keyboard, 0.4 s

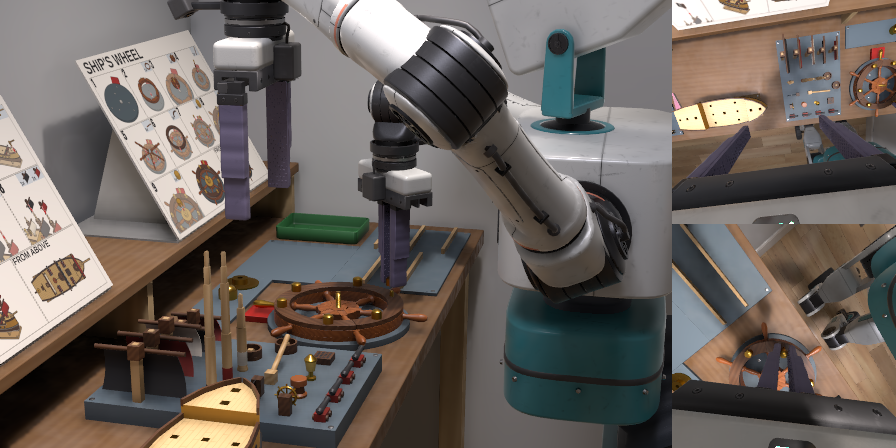R 81 526 1564, 0 100 0, 49 0 -87, 14. L -84 295 1162, 0 100 0, 26 0 97, 128. Base. Camera 584, 0 27 96, 100 1 0

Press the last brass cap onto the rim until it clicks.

R> f2 x14
